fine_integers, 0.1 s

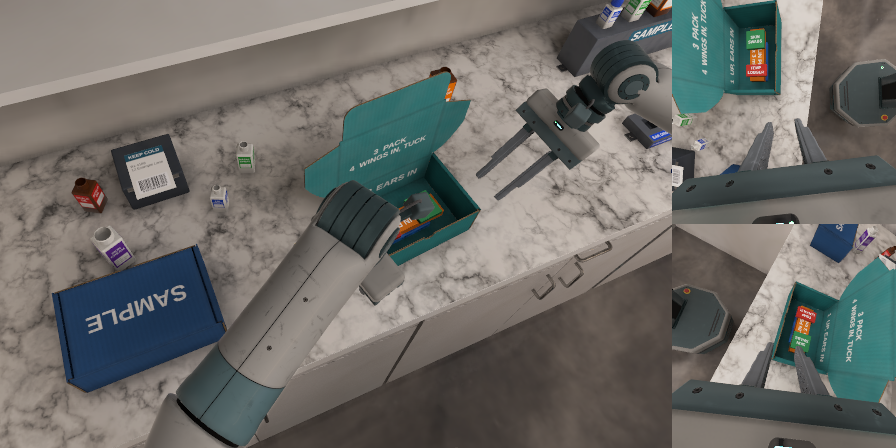R 619 -222 178, 14 48 -87, 98 5 19, 40. L 603 97 200, 14 -21 -97, -99 -7 -13, 40. Base. Camera 385 333 872, 39 -33 -86, -57 -82 5
61925,-22151,17774,-19061,-21015,-6867,3953,60280,9735,20005,22236,-21051,3870,3968,0,0,0

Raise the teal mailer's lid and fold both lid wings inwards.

67300,-27229,20379,-19366,-20435,-8789,3953,67701,8500,21983,21765,-21902,5058,3968,1,11,-2
